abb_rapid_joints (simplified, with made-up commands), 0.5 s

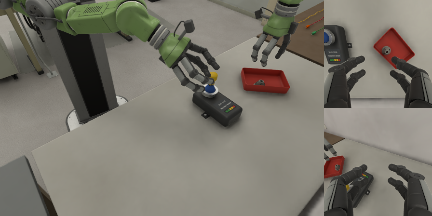R joints -35 14 51 39 19 -53 98, 672 231 999, 66 53 -53, 63 -78 0, 48, tips 19 -32 146, 18 32 146, -18 32 146, -18 -32 146. L joints 31 76 -3 16 34 -108 -80, 631 529 943, 0 0 -100, -12 99 0, 60, tips 19 38 146, 18 -38 146, -18 -38 146, -18 38 146. Torso joints 709. Base. Camera 1012 -98 1354, -61 33 -72, 49 87 -1
T_ROB_R: MoveAbsJ [-34.7,14.2,50.7,39.2,19.0,-53.3,98.3], v10, fine, tool0;
T_ROB_R: g_MoveTo 47.9;
T_ROB_R: Set_thumb [18.7,-31.8,146.3];
T_ROB_R: Set_index [18.4,32.0,146.4];
T_ROB_R: Set_middle [-18.4,31.8,146.3];
T_ROB_R: Set_ring [-18.4,-31.9,146.5];
T_ROB_L: MoveAbsJ [31.1,75.7,-2.9,16.2,34.5,-107.7,-79.6], v10, fine, tool0;
T_ROB_L: g_MoveTo 60.3;
T_ROB_L: Set_thumb [18.6,38.0,146.4];
T_ROB_L: Set_index [18.4,-38.3,146.3];
T_ROB_L: Set_middle [-18.4,-38.0,146.1];
T_ROB_L: Set_ring [-18.4,37.9,145.9];
Set_torso [709.5];
Set_base [0.0,0.0,0.0];

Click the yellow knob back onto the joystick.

Stop;
